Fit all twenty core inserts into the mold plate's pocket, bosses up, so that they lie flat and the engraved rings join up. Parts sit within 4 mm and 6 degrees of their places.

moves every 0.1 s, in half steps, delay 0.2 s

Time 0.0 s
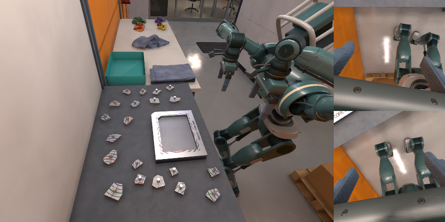C542 R577613434500600501509499600110e587568508 L587593368499600500508500600110e642554319

hold
B503502502
B511506506
B523511512
B534517517
B543522522
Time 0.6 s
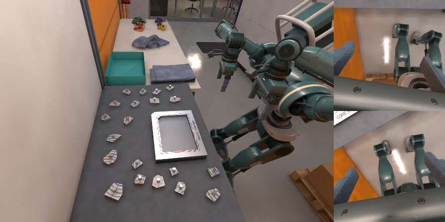C542 R574613432500600501508499600110e585568506 L585592365499600500507500600110e641554318

B549526526
B553529528
B555530529
B554529529
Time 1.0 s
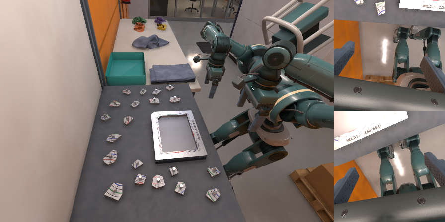C542 R554613417500600501501499600110e562568493 L570592351499600500499500600110e631554309

B552527528
B548525525
B540521521
B531517516
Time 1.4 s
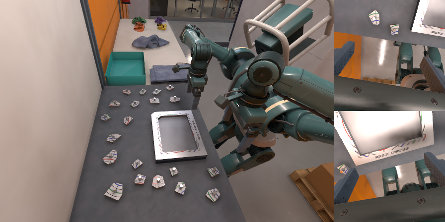C542 R531613396500600501492499600110e533568472 L553593332499600500491500600110e617554295

B520511511
B509505505
hold
hold
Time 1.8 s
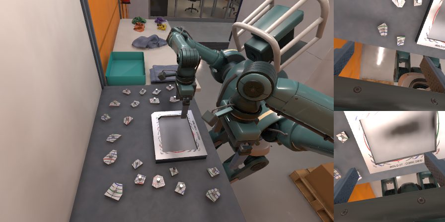C542 R520614384500600501487499599110e516568459 L545593321500600500486500599110e610554286

hold
hold
R499508490500496502460
R499516480500488504460
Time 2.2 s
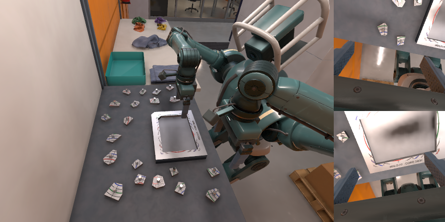C542 R521613384500600501487499599110e516568458 L545592321499600500486500599110e610554286

R497532462500478506460
R494546443497468508460
R493560425495460512460
R494568411493452514460
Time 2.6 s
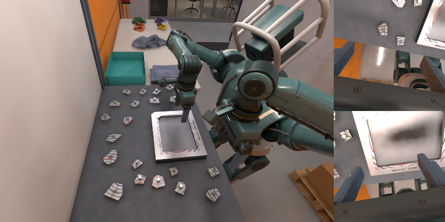C542 R520619378497600500475499597085e515569454 L545592321499600500486500599110e610554286

R492574407491448513460
R492574407491450513464
R492572413489452511500
R494572417489456509500
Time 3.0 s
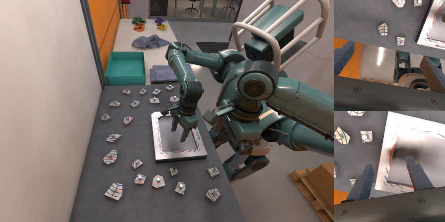C542 R519634359489599493442499582049e515578439 L545593321499600500486500599110e610554286

R494566435489466507500
R495558454492474505500
R496542476496486504500
R499526490498494502500
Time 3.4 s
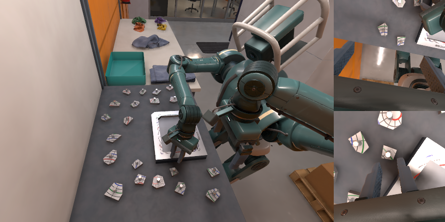C542 R517649343487598482421500561026e517588428 L545593321499600500486500599110e610554286

hold
R500502500
hold
R500500500
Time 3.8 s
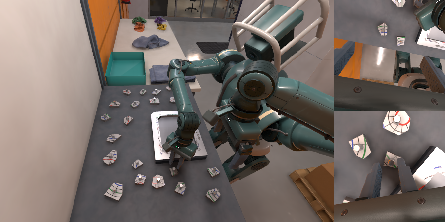C542 R517654341486597481418500557026e517592426 L545593321499600500486500599110e610554286

R500504500
R500520504
R500538506
R500548504
R500548500
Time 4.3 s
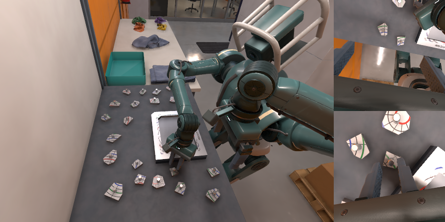C542 R517657341486597481418500557026e517593426 L545592321499600500486500599110e610554286

R500536498
R500522500
R500510500
hold
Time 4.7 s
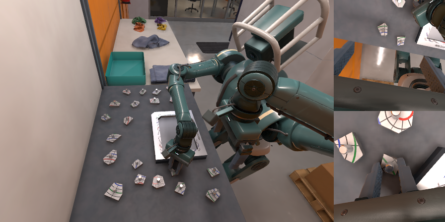C542 R517666341486597481418500557026e517598426 L545593321499600500486500599110e610554286

R500500500
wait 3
R500500500500500500474
hold
hold
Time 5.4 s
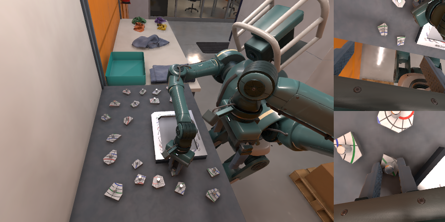C542 R517667341486597480418500557026e517599426 L545593321499600500486500599110e610554286

hold
hold
hold
R500492500
R500480500
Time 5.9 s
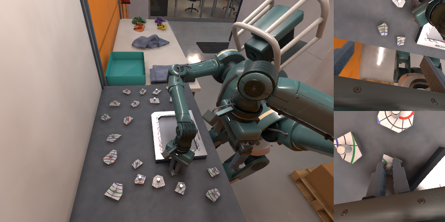C542 R517667341486597480418500557012e517599426 L545593321499600500486500599110e610554286

R500460502
R502442504500502500500
R503434516500510500500
R508436535500522500500
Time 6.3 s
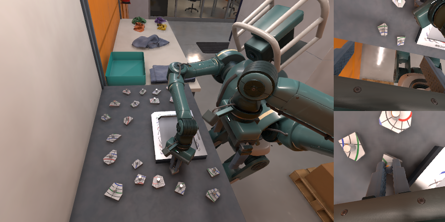C542 R517661342486597481418500557012e517596426 L545593321499600500486500599110e610554286

R512448557500536500500
R516468581500550500500
R521486600500562498500
R522494612500570498500e487466567
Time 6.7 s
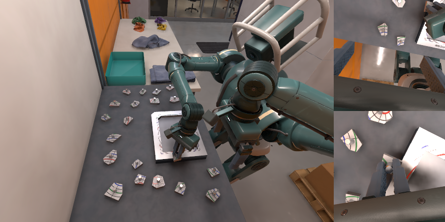C542 R519648351482597483432500573012e515587432 L545593321499600500486500599110e610554286

R524500618502572498500e491468566
R524502620502572498500
R524502618500574498500
R524502618500574498500
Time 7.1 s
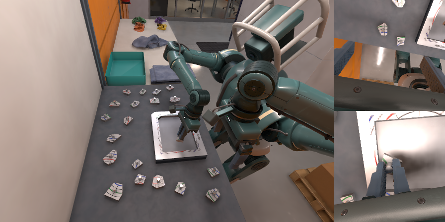C542 R524647376476597494477501597012e512580447 L545593321499600500486500599110e610554286

R526502618502574498500
R526502618502574498500
R522502610502570498500e509490575
R519502596502560498500e513490569
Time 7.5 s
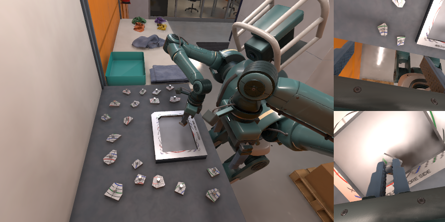C542 R530647402477597507533501595012e512577463 L545593321499600500486500599110e610554286

R517506573502546500500e510494555
R511514549500532500500
R506522526500518498500
R503530510
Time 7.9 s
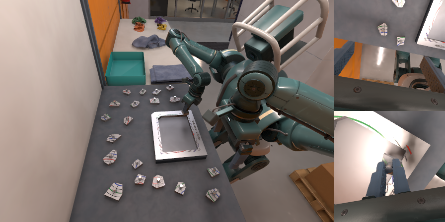C542 R534648420482597515567501574012e514575478 L545592321499600500486500599110e610554286

R500528502
R500524500
R500514500
R500506500
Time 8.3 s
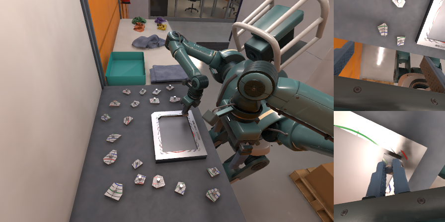C542 R534654423483597516571500571012e514579480 L545593321499600500486500599110e610554286

hold
hold
hold
R498506502
R498512504500502500500
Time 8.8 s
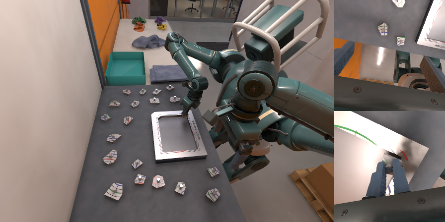C542 R534655423483597516571500571012e513580479 L545593321499600500486500599110e610554286

R500512502
R500512500
R500514502
R502516502
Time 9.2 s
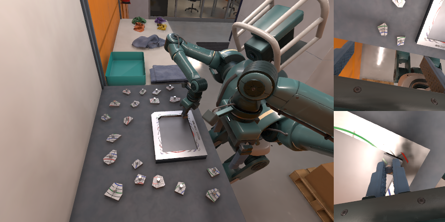C542 R534658423483597516571500570012e513582479 L545592321499600500486500599110e610554286

R502514502
R502512502
hold
R500502500
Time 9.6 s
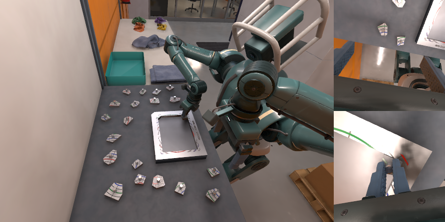C542 R534661424483597516571500570012e512584479 L545593321499600500486500599110e610554286

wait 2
R500502500500500500513
hold
R500502500
hold
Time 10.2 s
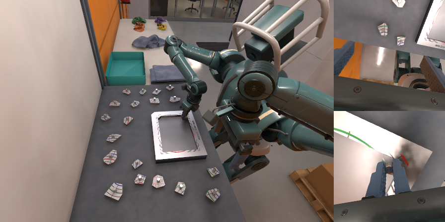C542 R534662424483597517571500570018e512584479 L545593321499600500486500599110e610554286

hold
hold
R500484500
R500468500
R496456494500502500500
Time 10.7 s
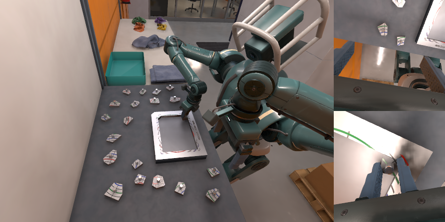C542 R534662424483597517571500570025e512584479 L545593321499600500486500599110e610554286

R489450485498506498500
R474458466494512496500e506476498
R460474447491520491500
R441490426487528489500
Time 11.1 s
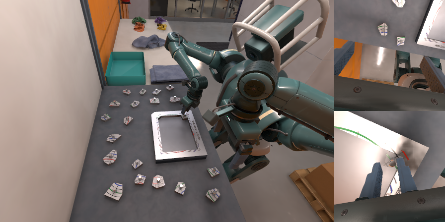C542 R533653422484597516573501569025e514579480 L545593321499600500486500599110e610554286

R428498409483534487500
R425500401481538489500
R423500400479538491500
R421500398476538492500
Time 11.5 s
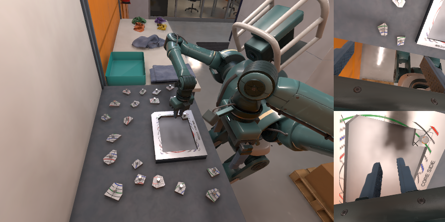C542 R521649406495599509585500552025e512581475 L545592321499600500486500599110e610554286

R421500398476538494500
R423500398476538496500
R421500398476540496500
R421500396476540498500
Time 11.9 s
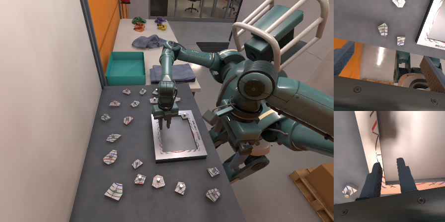C542 R504649384502600493597500525025e510587463 L545592321499600500486500599110e610554286

R423502400478538500500
R430510411480534503500
R439518424482530505500
R456528445486522505500
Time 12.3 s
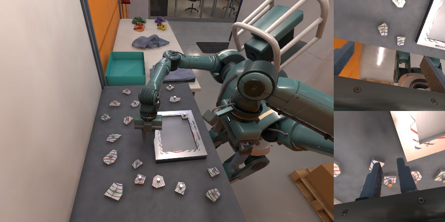C542 R486649362500597476600499496025e510593447 L545592321499600500486500599110e610554286

R474536466492514503500
R487534483
R496526494
R500514500
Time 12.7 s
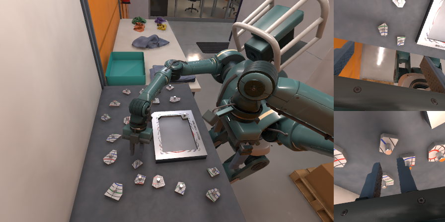C542 R477655350493594468598500479025e513599435 L545593321499600500486500599110e610554286

hold
hold
hold
R504512498
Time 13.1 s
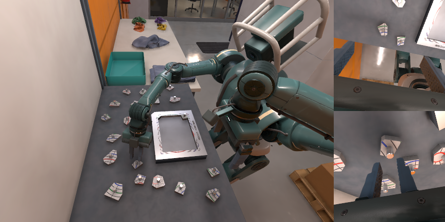C542 R476658349492594467598500478025e513600434 L545592321499600500486500599110e610554286

R506526498
R504534498
R502534500
R500526500
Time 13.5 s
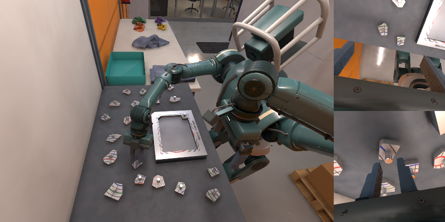C542 R477662349492594467598500478025e513602434 L545593321499600500486500599110e610554286

R500514500
R500506500
hold
hold
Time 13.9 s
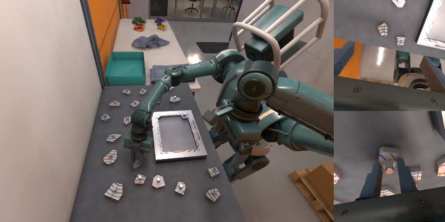C542 R477667349492594467598500478025e514605434 L545593321499600500486500599110e610554286

hold
hold
hold
R502500502
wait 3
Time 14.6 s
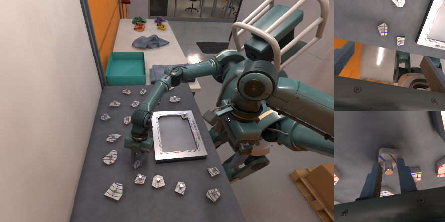C542 R477667349492594467598500478025e514605434 L545593321499600500486500599110e610554286

R500500500498500500474
hold
R500500500500500500500
hold
hold
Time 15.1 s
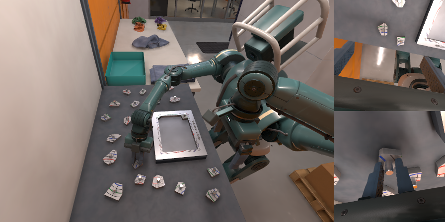C542 R477667349492594466598500478016e513605435 L545592321499600500486500599110e610554286

hold
R500492500
R500478500
R500458500
R504438504500498500500
